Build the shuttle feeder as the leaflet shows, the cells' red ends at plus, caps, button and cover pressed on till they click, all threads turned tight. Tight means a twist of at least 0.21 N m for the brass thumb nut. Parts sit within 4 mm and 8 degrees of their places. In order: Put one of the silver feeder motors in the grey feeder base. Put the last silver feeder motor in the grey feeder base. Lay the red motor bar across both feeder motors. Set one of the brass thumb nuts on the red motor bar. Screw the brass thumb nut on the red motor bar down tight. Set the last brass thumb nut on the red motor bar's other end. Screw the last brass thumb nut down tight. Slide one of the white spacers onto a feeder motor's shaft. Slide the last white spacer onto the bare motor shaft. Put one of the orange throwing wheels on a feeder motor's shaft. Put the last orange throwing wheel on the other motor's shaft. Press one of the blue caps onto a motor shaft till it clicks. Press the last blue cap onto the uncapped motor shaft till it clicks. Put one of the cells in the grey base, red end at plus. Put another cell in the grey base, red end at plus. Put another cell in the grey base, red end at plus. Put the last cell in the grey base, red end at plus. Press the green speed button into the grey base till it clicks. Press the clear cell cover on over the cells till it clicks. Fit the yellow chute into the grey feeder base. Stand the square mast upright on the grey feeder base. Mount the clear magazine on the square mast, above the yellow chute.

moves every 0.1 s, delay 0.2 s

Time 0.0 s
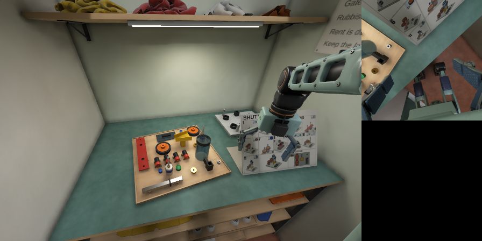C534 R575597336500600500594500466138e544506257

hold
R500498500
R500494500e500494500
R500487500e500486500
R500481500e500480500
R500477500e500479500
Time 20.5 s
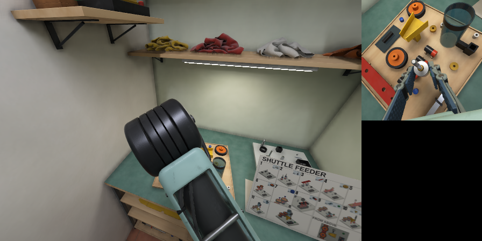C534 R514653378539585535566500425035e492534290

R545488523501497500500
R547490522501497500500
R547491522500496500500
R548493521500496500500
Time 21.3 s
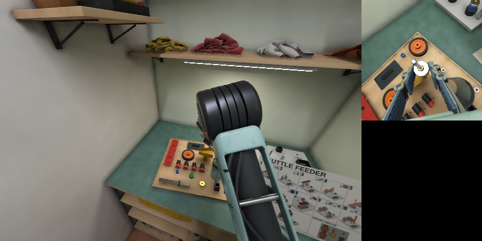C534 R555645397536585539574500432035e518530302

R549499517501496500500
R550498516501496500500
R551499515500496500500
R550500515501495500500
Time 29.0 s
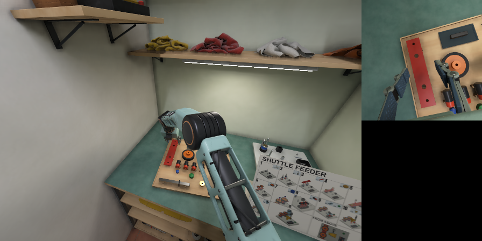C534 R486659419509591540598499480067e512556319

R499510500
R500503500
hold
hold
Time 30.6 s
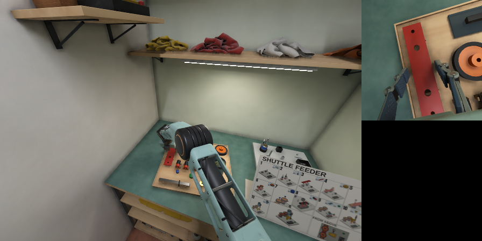C534 R483679419508591540598500480066e507568323

R500500500500500500490
R500500500500500500490
R500500500500500500490
hold
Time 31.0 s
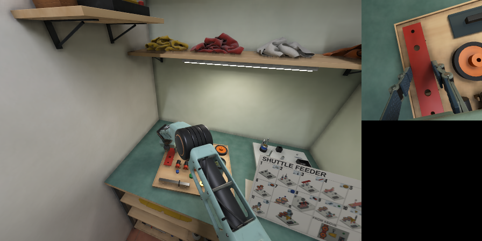C534 R483679419508591540598500480051e507568323

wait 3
R500491500
R502479499
R505464499
R511456499
R521454499
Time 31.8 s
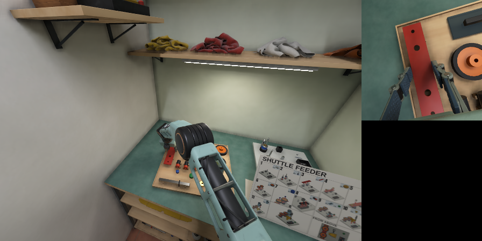C534 R483676419509591540598500480051e508565322

R531457498499501500500
R539462497
R545469497499502500500
R549477497
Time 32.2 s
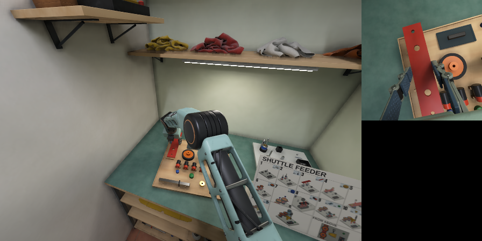C534 R492656418509591540598500480051e515551318

R550481497500501500500
R552485496500502500500
R553488496
R553490497500502500500
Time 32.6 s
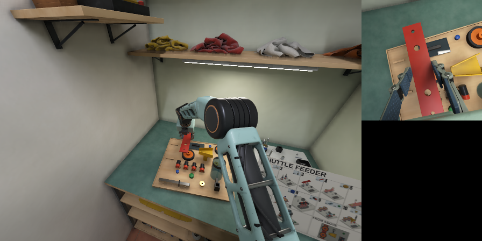C534 R513645417509591540598500478051e527540313

R555491496e531491494
R553493495500502499500e530493494
R555494496500502499500e528495494
R554496496500502500500
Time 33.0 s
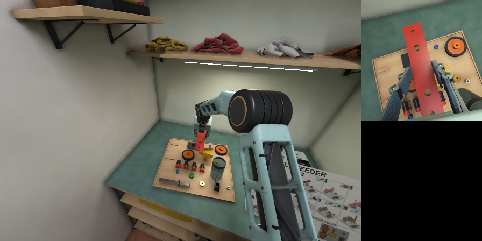C534 R536640415510591539597500476051e540535310

R554496497500502500500
R554497497
R554497496500502500500
R554498496500502500500
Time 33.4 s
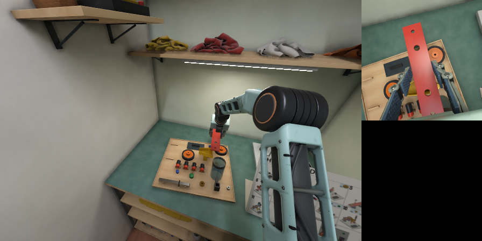C534 R560639413511591539596500473051e552534308

R555498496500502500500
R554499496
R554500496501501499500
R555500496501502499500
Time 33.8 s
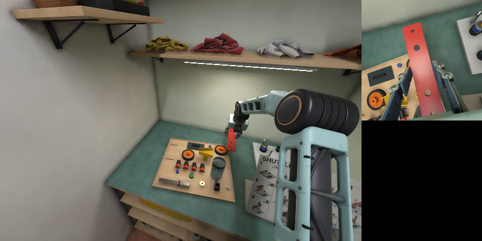C534 R584638411512592538596500471051e564535306

R553500496
R553501496500501500500
R555501496500501500500
R555503496
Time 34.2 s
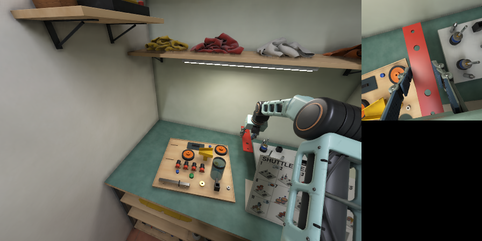C534 R607638409513591538595500469051e576540304

R553504496501501499500
R549506496
R545508497
R531510498
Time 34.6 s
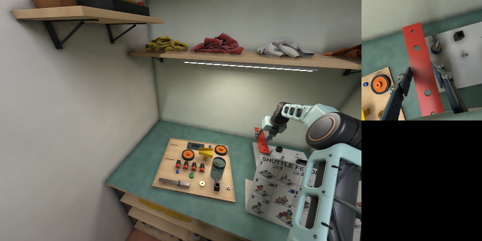C534 R631640407513592538595500468051e587550304

R517510499
R506505500
R502501500
hold
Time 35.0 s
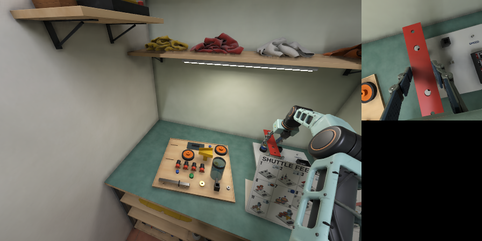C534 R645644406513591538595500467051e594559305

hold
R499504500
R498510500
R499514500
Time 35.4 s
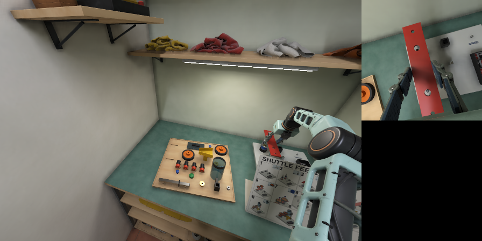C534 R646645406514591539594499467051e594559305

R500515500499500499500
R500519500
R499522500500500500500
R500521499
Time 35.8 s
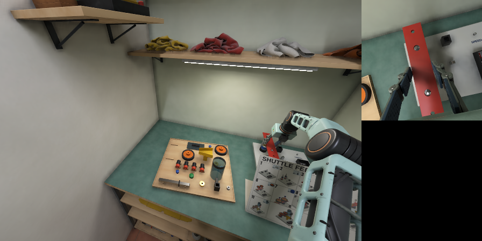C534 R645651406515591538595498467051e594562306

R501515499
R500510500
R500507500
R500504500
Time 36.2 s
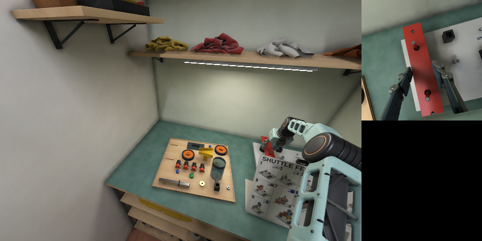C534 R645659406514591538595499467051e595566307

hold
hold
R499503500
R499507500
R500508500
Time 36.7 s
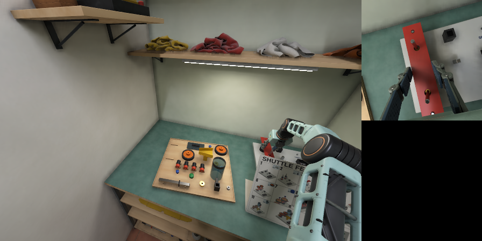C534 R646661406514591538595499467051e595567307

R501505500500500500511
R500502500
hold
hold
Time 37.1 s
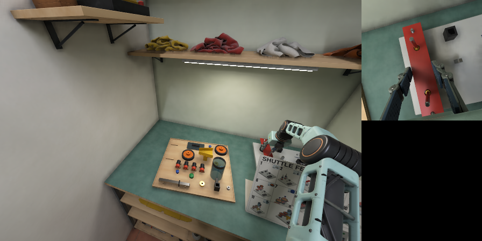C534 R646664406514592538595499467052e595569308

hold
hold
R500492500
R498481499e501488494
R490471498499498500500
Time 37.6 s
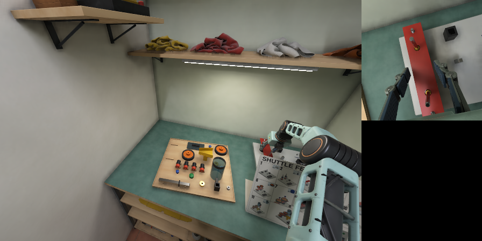C534 R645664406514591538595499467062e595569308

R479466496498495500500
R464470495496490501500
R456479493494486502497
R454488493493484502500
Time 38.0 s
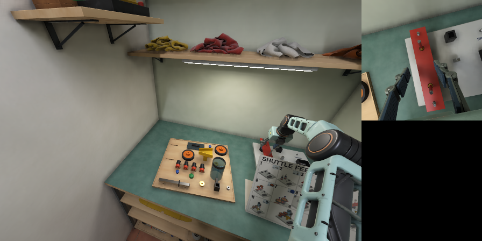C534 R641653405513592537596498471062e594560305

R456492493493483502494
R457495493492482501500
R461497493492483501497
R460498494492483500500
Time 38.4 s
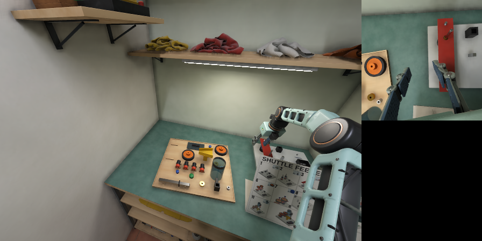C534 R624647403505595532599498490057e589551303

R462499493493483500497
R461499493493483499500
R462499493493483499500
R460500493493483498497
